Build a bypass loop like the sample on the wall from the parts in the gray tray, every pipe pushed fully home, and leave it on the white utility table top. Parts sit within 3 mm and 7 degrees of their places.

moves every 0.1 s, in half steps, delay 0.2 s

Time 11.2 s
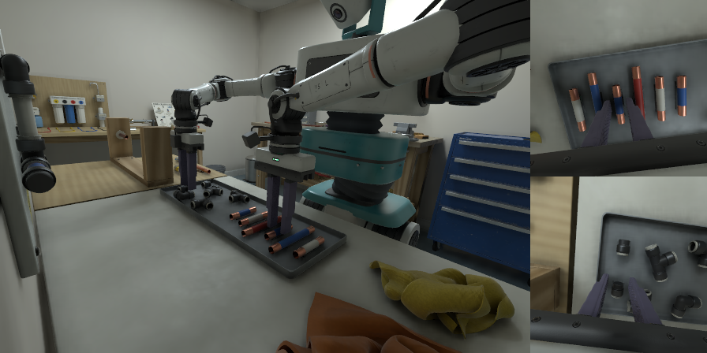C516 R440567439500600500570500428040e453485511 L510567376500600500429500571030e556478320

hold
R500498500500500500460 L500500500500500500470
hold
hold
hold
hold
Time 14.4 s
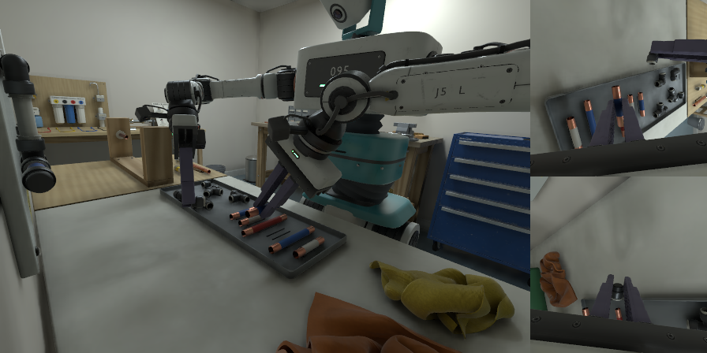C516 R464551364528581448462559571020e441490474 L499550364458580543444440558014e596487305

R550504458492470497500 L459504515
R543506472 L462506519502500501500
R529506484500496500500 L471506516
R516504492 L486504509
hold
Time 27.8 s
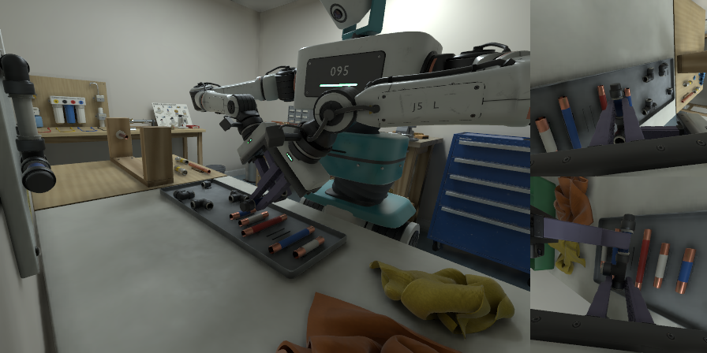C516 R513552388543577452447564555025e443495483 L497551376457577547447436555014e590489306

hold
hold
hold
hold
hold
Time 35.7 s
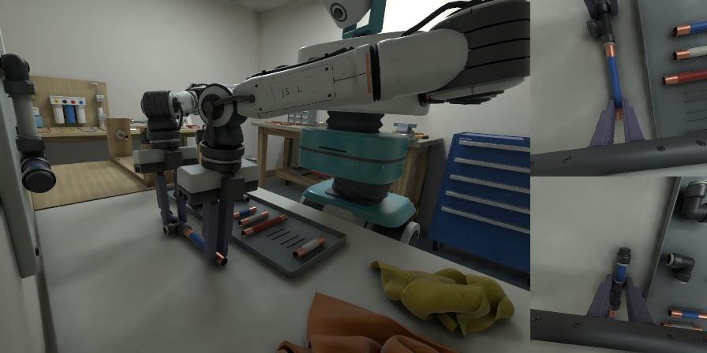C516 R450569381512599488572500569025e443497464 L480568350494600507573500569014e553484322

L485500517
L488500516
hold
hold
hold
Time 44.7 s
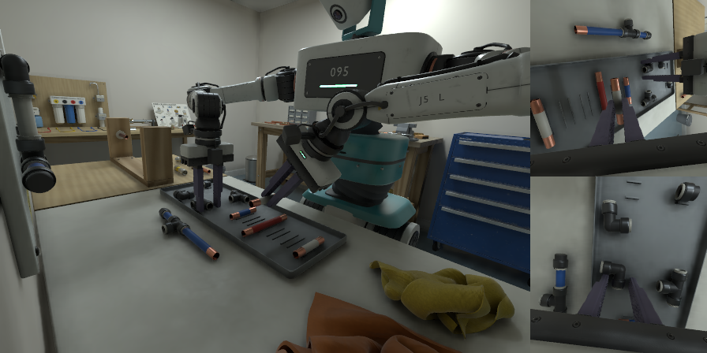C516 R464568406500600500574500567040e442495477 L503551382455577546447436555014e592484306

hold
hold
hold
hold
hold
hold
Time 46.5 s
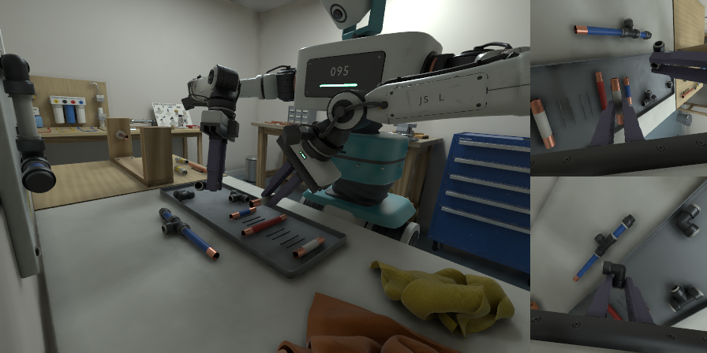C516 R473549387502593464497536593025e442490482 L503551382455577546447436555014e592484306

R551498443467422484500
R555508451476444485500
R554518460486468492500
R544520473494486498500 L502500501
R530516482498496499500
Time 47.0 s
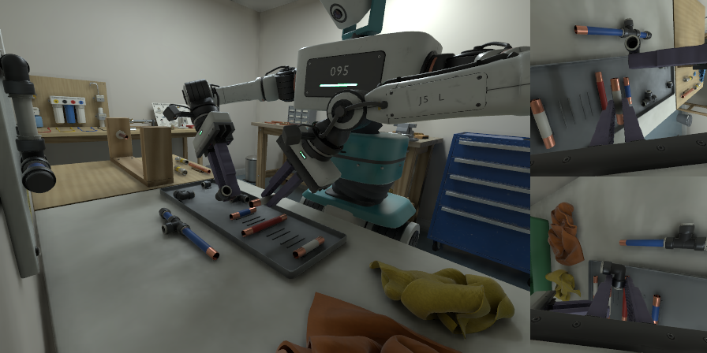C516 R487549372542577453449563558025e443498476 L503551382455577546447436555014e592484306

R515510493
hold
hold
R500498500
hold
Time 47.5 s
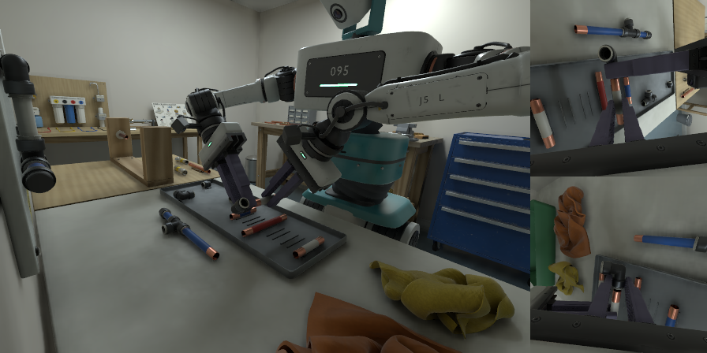C516 R493552369545576454447564555025e443500473 L504551382455577546447436555014e592484306

hold
R500500500
L497500498
R500500500499500502500 L492500494
L485500489
L482500484
L483500483
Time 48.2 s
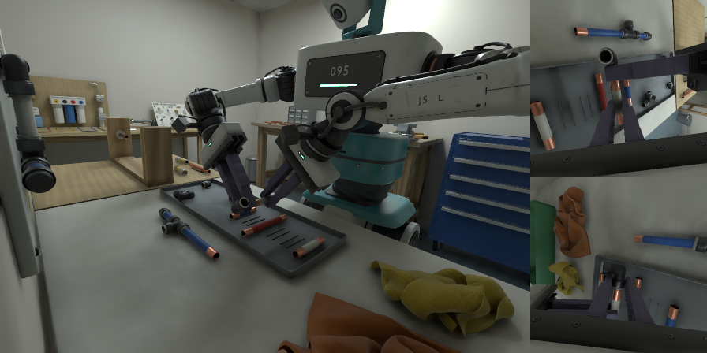C516 R493552369544577453447564555025e443500473 L502551381455577546447436555014e592485306

L483500483502500501500
L486500485
L490500490500500500500
hold
hold
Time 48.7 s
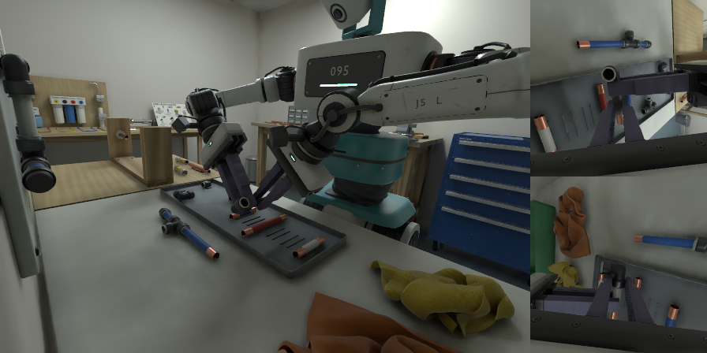C516 R493552369544577453447564555025e443500473 L498551377455576547447435555014e591485306

hold
L500500497500500500515
hold
hold
hold
hold
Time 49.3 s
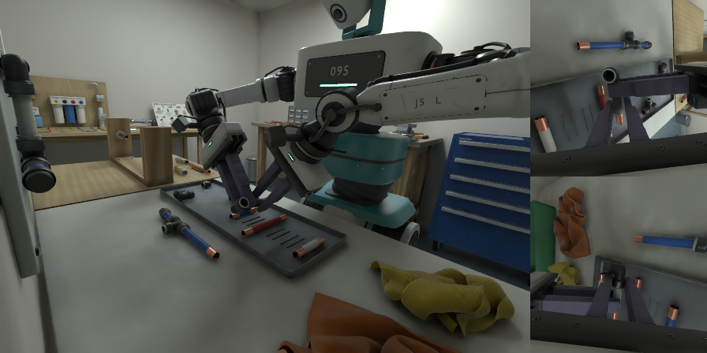C516 R493552369544577453447564555025e443500473 L498551376455576547447435555029e591485306

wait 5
L505492496
L510484493
R498500499 L515476486
R494500498502500501500 L516472482
R476502495506500505500 L512478487
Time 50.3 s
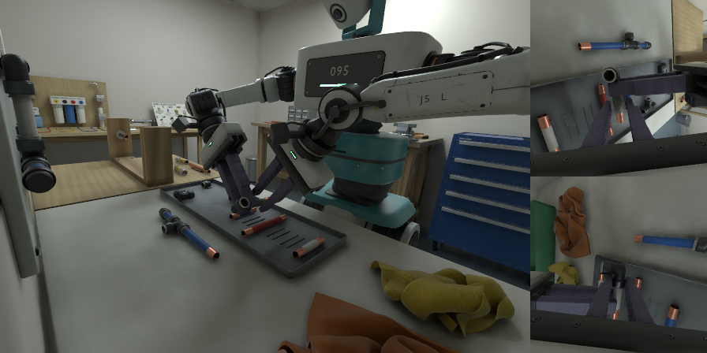C516 R493552369544577453447564555025e443500473 L499549375456576547447435555029e594484305

R453506490512500511500e494478474 L506488495
R426510483517500517500 L501496498498500499500
R405512478521500522500 L493502500496500499509
R396512477524500525500 L476510505491498496500e459484502
R393512477526502526500 L459516510481496492500e424470509
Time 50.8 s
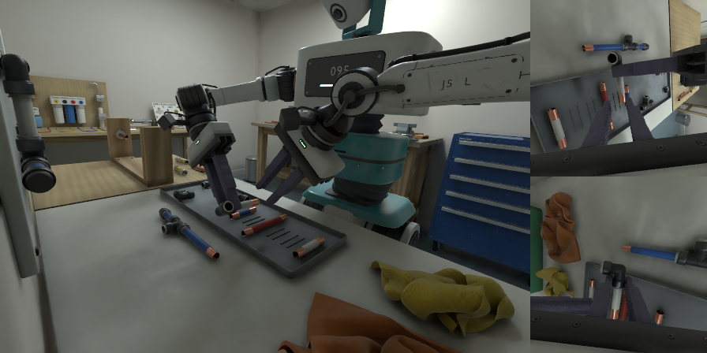C516 R479554366536585462441552561025e442495464 L501545373456577546447436555029e595482305

R390510478526502526500 L439522513471496489500e389466524
R389510479524500528500 L426526513465496487500e369468541
R390510478524500528500 L421528517463494486500e362468561
R395512478524502528500 L421528517463494486500e368470577
R414518482521502522500 L421526514462494487500
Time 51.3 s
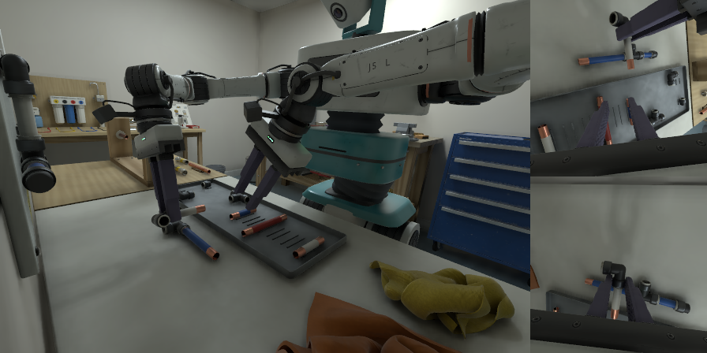C516 R453557360517597483433524570025e444489447 L488550375461588528440453565038e572476311

R438526487514500518500 L421524514462494487500
R466536495507500510500 L422524515464496489500
R487542501 L431522514465496490500
R497536500 L450516511475496494500
R500522500 L467508508485498497500
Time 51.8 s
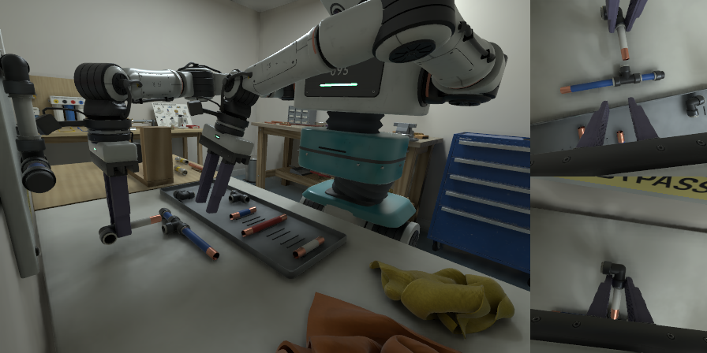C516 R432564357500600500431500573025e452489429 L464558380474596490432490573038e535472344

R503510500 L484504501491500499500
L497502500497500500500
hold
hold
R500500500 L497508500
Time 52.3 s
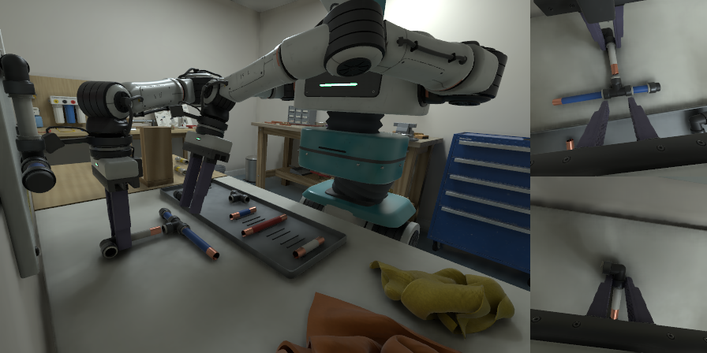C516 R432568357500600499431500573025e453491429 L458559382478595479431500572038e531474352

L498518499
R499500502502502501500 L498528499
L500534497e498532499
R500500500500502500500 L500532497e498532499
L498522499500502500500
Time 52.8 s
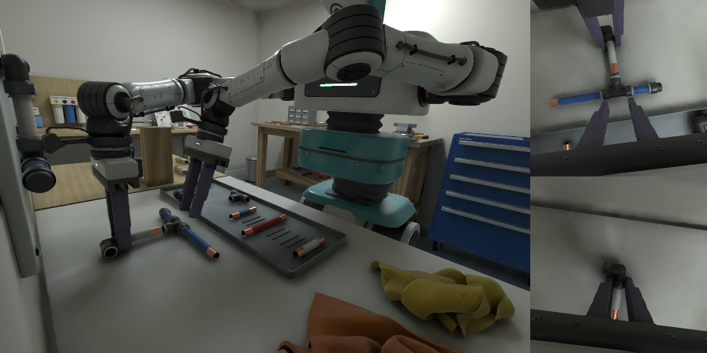C516 R432568357500600500432500573025e453491429 L458563382477595479431499572038e531476352

R503500502500502500500 L500510500
R507500507
R509500509 L500500500
R509502509
R505502506
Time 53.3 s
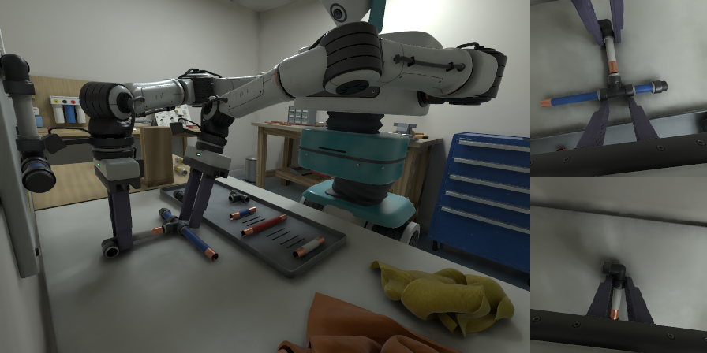C516 R433569358499600500433500574025e452491430 L458568381477595479432499573038e531481352

R506504505
R513504509
R517504515 L500498497
R515504516501500498500
R515506513
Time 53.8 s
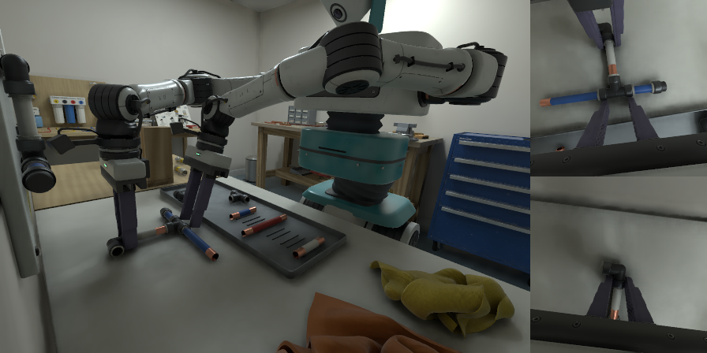C516 R435569359498600499433500574025e450491433 L458568382478595480432499573038e531481352

R513506512 L493500490
hold
hold
R508504506 L494500488
hold
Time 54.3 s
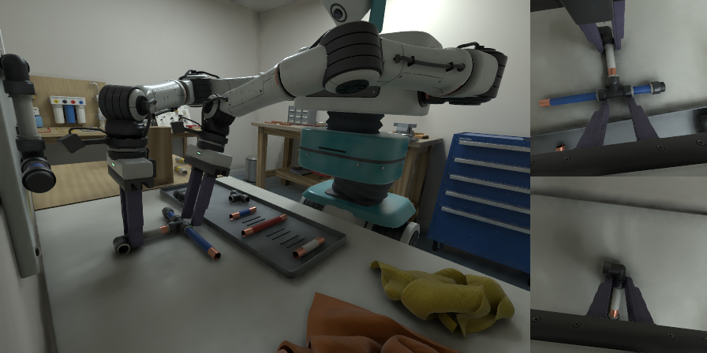C516 R436569361498600498433500574025e449491435 L459568383478596480432499573038e530481352

R510504507
R513504509
R517504515
R520504520
R522504521
R522504518
R518504516
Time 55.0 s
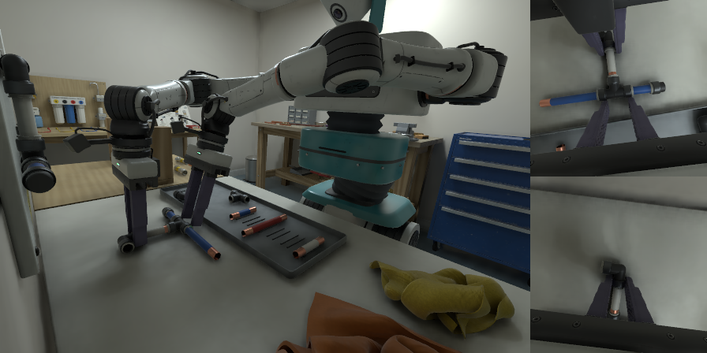C516 R438569363498600498433500574025e448491438 L459568383478596481432499573038e531481352

R517504515
L491500486496498502500
hold
L490502483
hold
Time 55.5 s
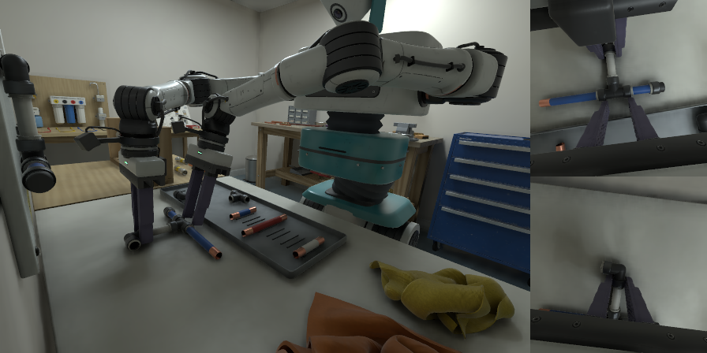C516 R440569364497600498433500574025e447491440 L459567383479596481432499573038e530481353

hold
R510506507 L493500485
R508506506 L497500488
R505504504 L499502492
R502502501 L501502496
hold
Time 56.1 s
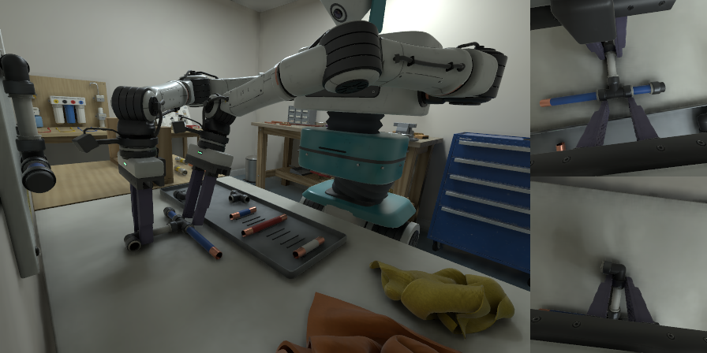C516 R440569364498600499433500574025e447491439 L459567383478596480432500573038e530481352

R500502500 L500500497
hold
hold
L501492498
L500480500
R503502502 L502468504
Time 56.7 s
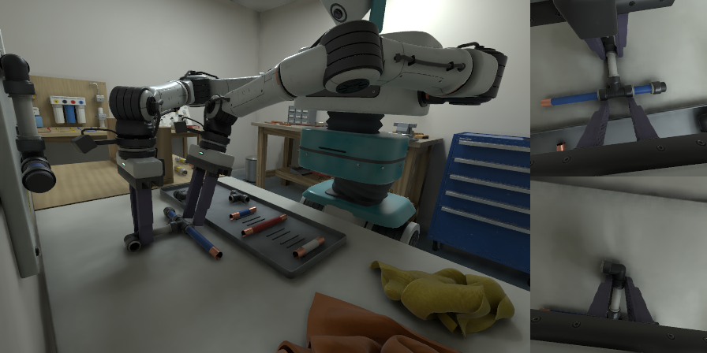C516 R440569364499600499433500574025e448491438 L459568383478595479431500573038e531480352

R505502504 L503460502
R506502505 L503464502
R504504505500500500513 L500476503
R502504504 L502490501
hold
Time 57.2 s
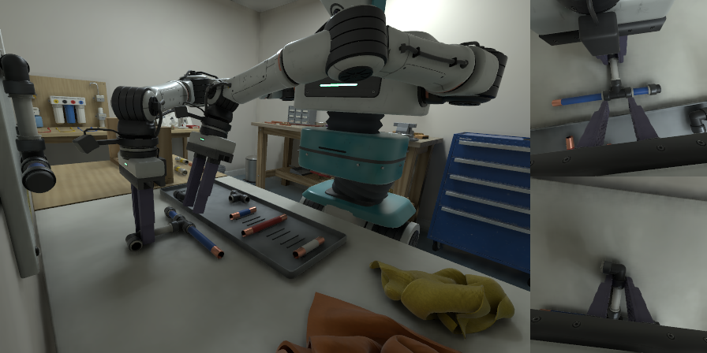C516 R440569364499600499433500574025e447491439 L460558383477595479431500573038e531475351

L500500500
hold
R500498500
hold
hold
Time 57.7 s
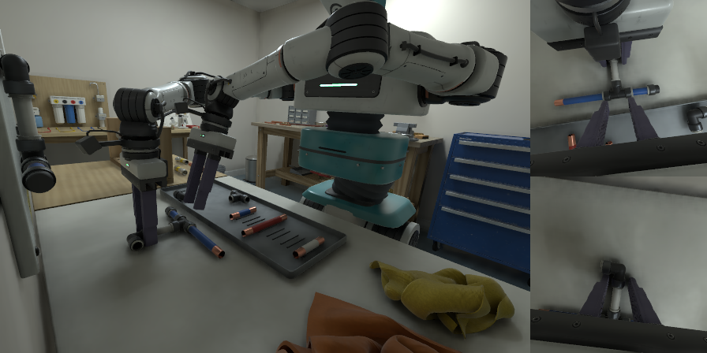C516 R441570365499600499433500574038e447491439 L460558383478595479431500573038e531475351

hold
R500496500
R500492500
R501486498 L503500500501500498500
R501480498 L510500497504500495492
R500478500 L533500492511500488500
R500480500 L560500489520500480500
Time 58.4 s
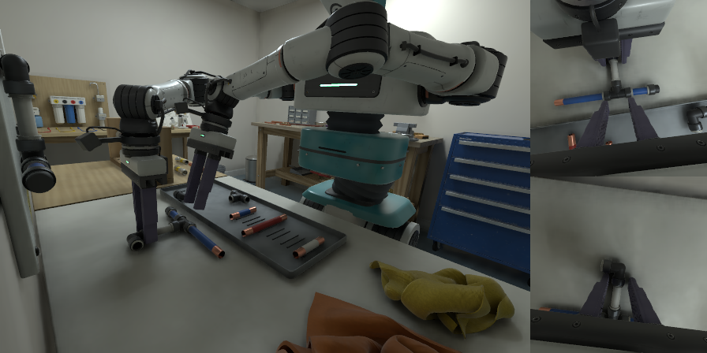C516 R441568365499600499433500574038e447490439 L460558383478595479431500573038e531475351

R500480500 L583500484529498469500e538508437
R497478500500500500462 L600500481537498463500e544512433
R483482500 L604496482538498461500e546524437
R468488499501500498500 L599496483534498463500e544528446
R464498499 L575498488526498472500
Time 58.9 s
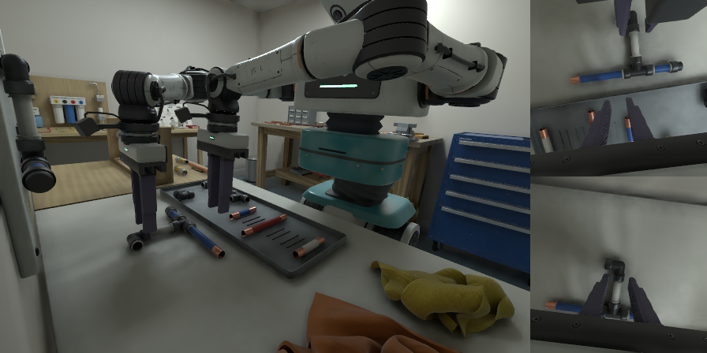C516 R440561365499600499433500574038e446487440 L481557379503600504430499572030e542478333

R464500496 L549498491518500481500
R478500499 L525500496510500490500
R492500501 L508500499
hold
L500500500
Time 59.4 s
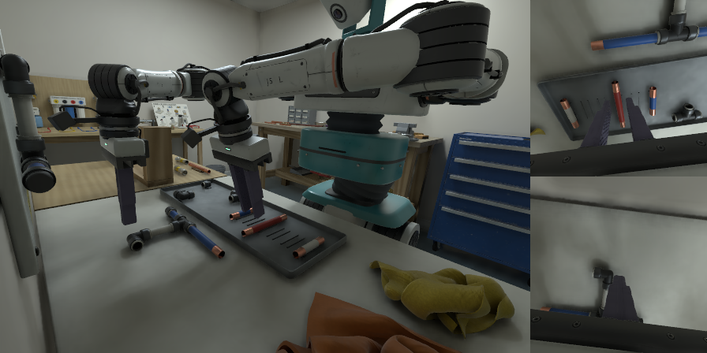C516 R432561365500600500433500574000e447487438 L496557376521595522430499571030e548483327

hold
hold
L500512500
L500524500
L501538498498500499500
L501546498
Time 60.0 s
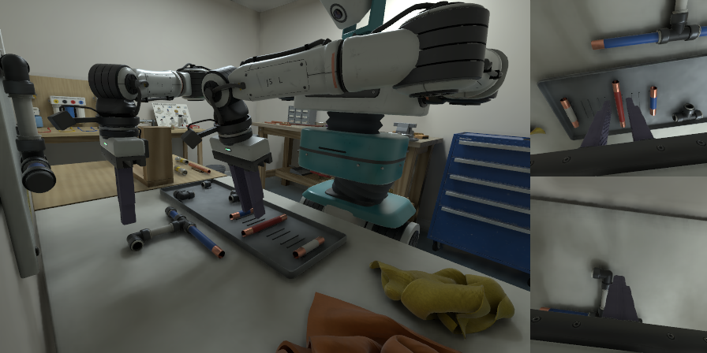C516 R432561365500600500433500574000e447487438 L496557376522595522430500571030e548483327

L502540501
L500526500500500500500
L500512500
hold
hold
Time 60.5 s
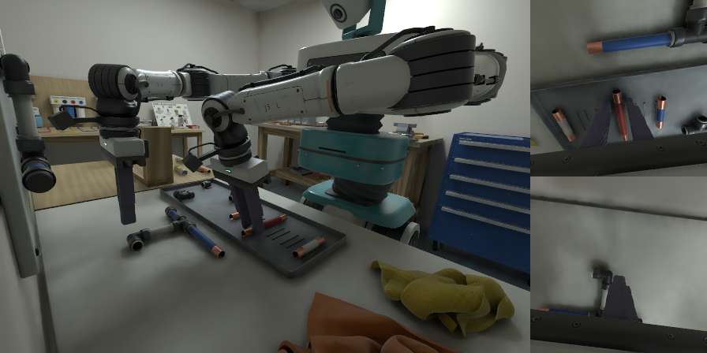C516 R432561365500600500433500574000e447487438 L496567376522595521430501571030e547489328

L500500500500500500470
hold
hold
hold
hold
hold
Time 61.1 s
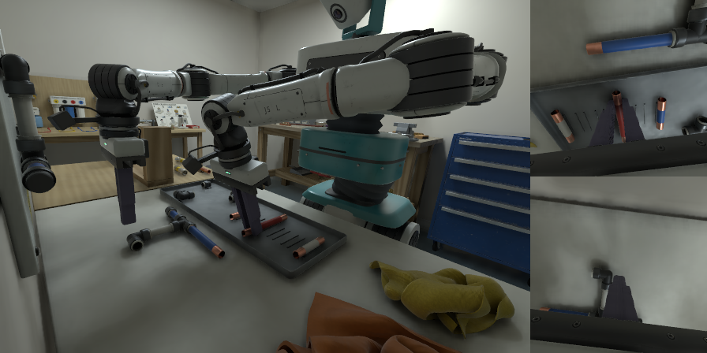C516 R432561365500600500433500574000e447487438 L496568376522595522430500571014e547489328

hold
hold
L498484499
L497468498500498500500
L491454489500488500500
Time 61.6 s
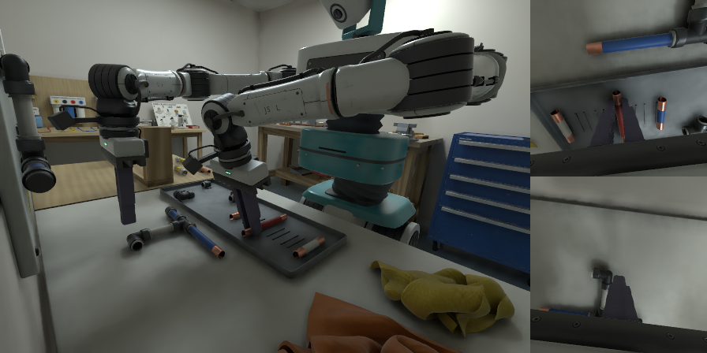C516 R432561365500600500433500574000e447487438 L496567376522595521430500571014e547488328

L482450477500474500500e508470489
L464464454500452500500e513476485
L448484435501434498500e519492484
L440494422501422498500e515500486
L437500417500418500500e517498487
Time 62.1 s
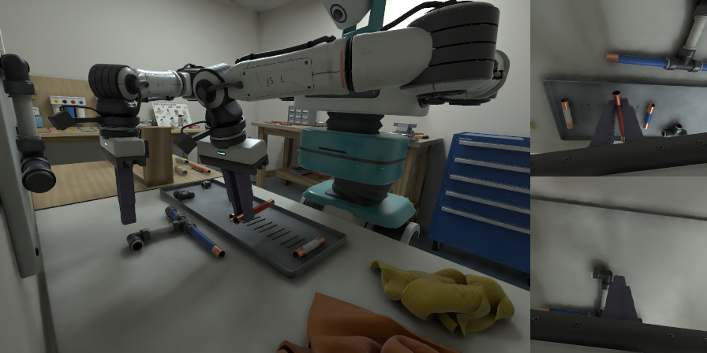C516 R432561365500600500433500574000e447487438 L490557369516595526413501549014e549483326

R500500500 L436500414499416502500
L434502413499416502500
L434504413497418500500
L438504418497422500500
L450512436499438502500
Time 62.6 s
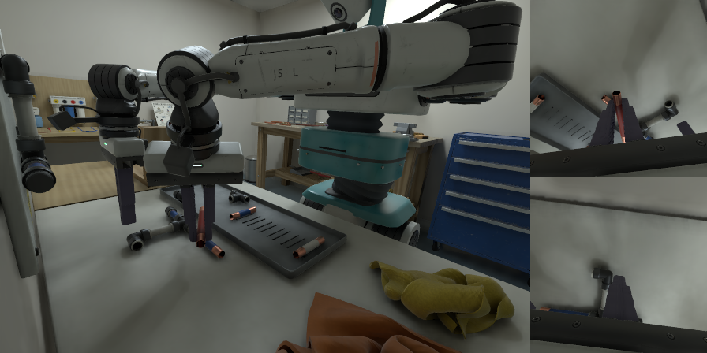C516 R432561365500600500433500574000e447487438 L470557343490595530407502464014e552484324

R501500498 L463524456499456502500
L476538478499476502500
L488544496
R500500500503500500500 L496536502
L498524503
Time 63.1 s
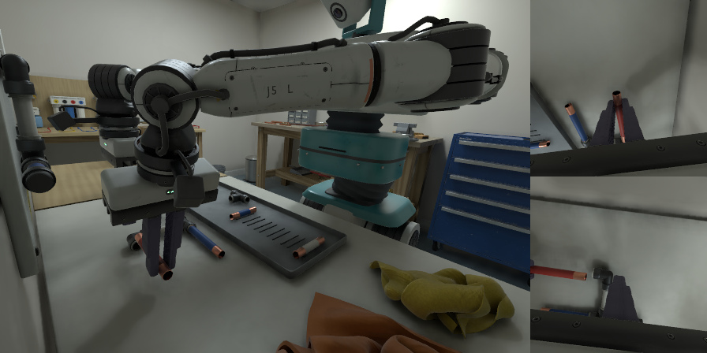C516 R432561364500600500433500574000e447487438 L461564332480595524426501433014e549487327

hold
hold
hold
hold
R500508500 L500500500500498500500
R498518499498498499500
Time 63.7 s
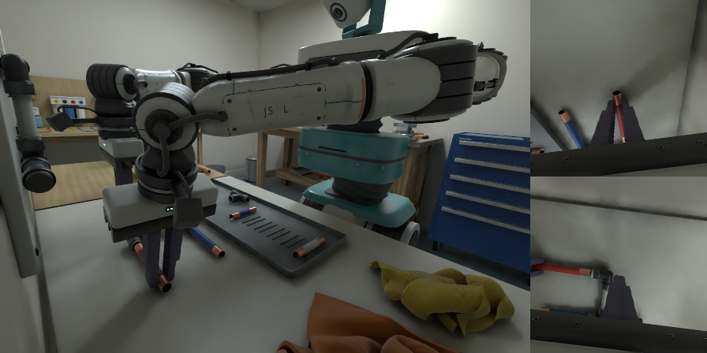C516 R432561364500600501433499574000e448486437 L461568333480595524426501433014e548490328

R498530499
R498536499 L502500501
R500532497499500502500 L502500501500498500500
R501522498
R500510500 L496500505e496494502
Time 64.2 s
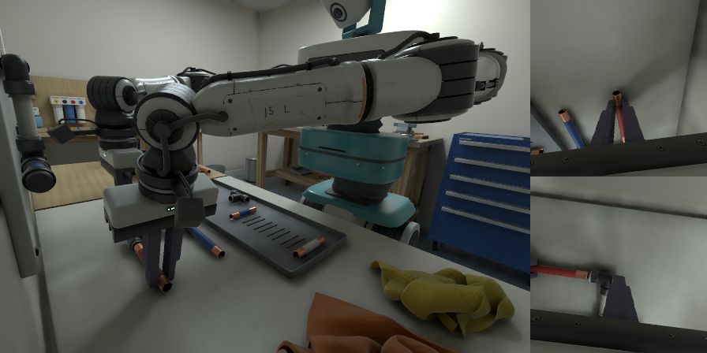C516 R432567364500600500432500573000e448489437 L461568333480595523426501433014e548490328

L491500509e489494509
L484500515
L482500519
L484500518
L487500518
